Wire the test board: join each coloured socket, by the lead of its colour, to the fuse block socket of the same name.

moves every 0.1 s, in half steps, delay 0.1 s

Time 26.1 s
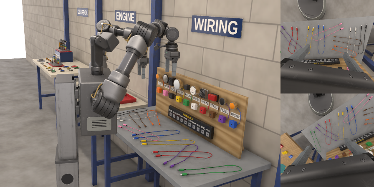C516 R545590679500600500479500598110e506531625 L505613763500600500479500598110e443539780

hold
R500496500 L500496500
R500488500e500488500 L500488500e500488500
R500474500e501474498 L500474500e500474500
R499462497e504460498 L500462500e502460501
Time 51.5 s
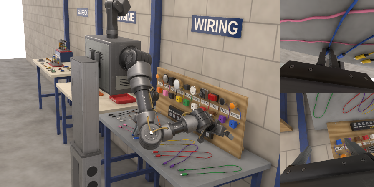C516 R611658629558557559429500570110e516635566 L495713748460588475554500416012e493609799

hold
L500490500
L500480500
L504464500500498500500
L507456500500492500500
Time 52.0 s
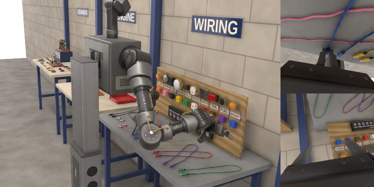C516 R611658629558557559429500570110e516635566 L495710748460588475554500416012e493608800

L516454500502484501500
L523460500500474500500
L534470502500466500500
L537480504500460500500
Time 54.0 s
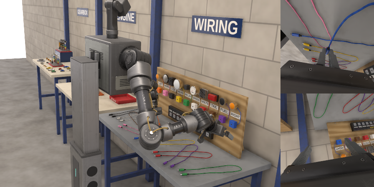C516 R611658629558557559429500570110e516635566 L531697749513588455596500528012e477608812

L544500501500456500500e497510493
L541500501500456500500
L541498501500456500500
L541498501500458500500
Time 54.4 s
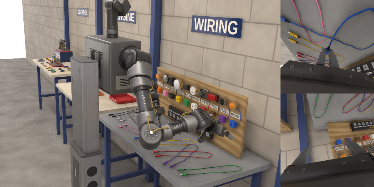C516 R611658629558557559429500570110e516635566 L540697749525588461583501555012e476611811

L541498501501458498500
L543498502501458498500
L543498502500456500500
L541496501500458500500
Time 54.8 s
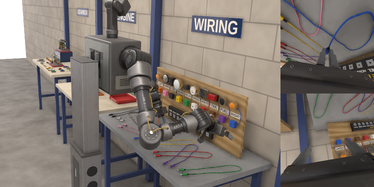C516 R611658629558557559429500570110e516635566 L548697750536588470564500577012e477614808

L541494501502458501500
L541494501503458499500
L541496501500456500500e524510475
L541496501500456500500
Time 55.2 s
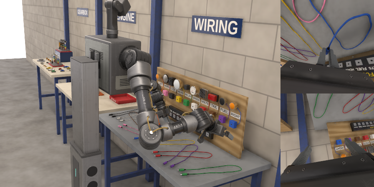C516 R611658629558557559429500570110e516635566 L556696750543589482539500592012e480617804

L541496501500456500500
L539498500501458498500
L539500500501458498500
L538502502502458501500
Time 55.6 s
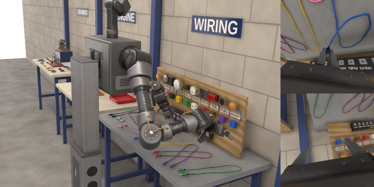C516 R611658629558557559429500570110e516635566 L564696750546588495510500599012e485620797

L537504501500458500500
L538504499500456500500
L539508500500456500500
L543508502500458500500e541506443
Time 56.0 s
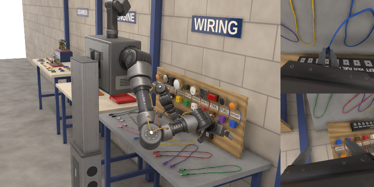C516 R611658629558557559429500570110e516635566 L572696750546589508481501598012e491623788

L548512505503462499500e543498444
L555512510503466499500
L557514513500474500500
L555512514500484500500
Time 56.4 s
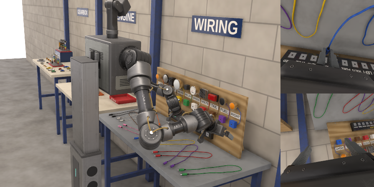C516 R611658629558557559429500570110e516635566 L582699751542589521456500590012e499624777

L544508512501492498500
L531504507
L514500504
L506498501
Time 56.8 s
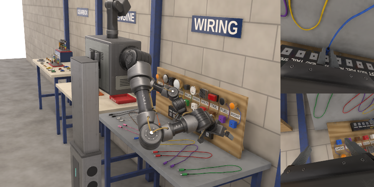C516 R611658629558557559429500570110e516635566 L590701753541588523452500588012e505621769

hold
hold
L502498504
L506496510501500498500
L511492516502500497500
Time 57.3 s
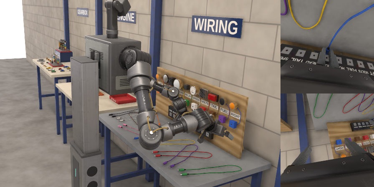C516 R611658629558557559429500570110e516635566 L590700754541588523452500588012e506621768

L515492518502500497500
L519494516
L518498513
L519498511501500498500
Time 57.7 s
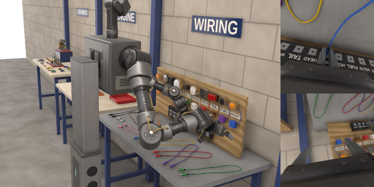C516 R611658629558557559429500570110e516635566 L593699757542587524452499588012e507619769

L523498512
L523498512
L523498512
hold
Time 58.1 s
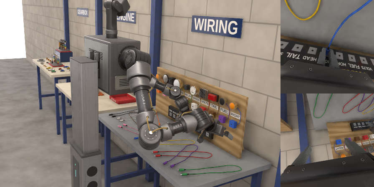C516 R610658629558556559429500570110e516635566 L595699758542588524452499588012e509618766

hold
hold
L510498503
L500498500
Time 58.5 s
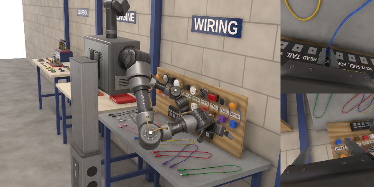C516 R610657629558556559429500570110e516635566 L595699758541588524452499588012e509617766

L497500498
hold
hold
hold
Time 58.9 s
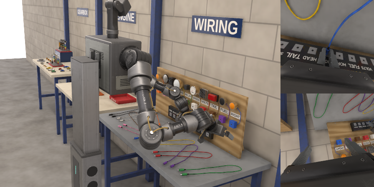C516 R611658629558557559429500570110e516635566 L595699758543587524452500588012e508619768

L499498497
L499498497499500502518
hold
hold
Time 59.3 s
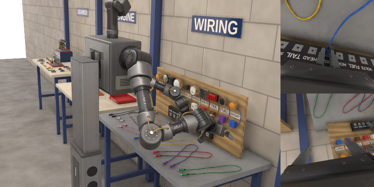C516 R611658629558557559429500570110e516635566 L595699758543587524452500588023e508619768

hold
hold
hold
L497498501e499496506
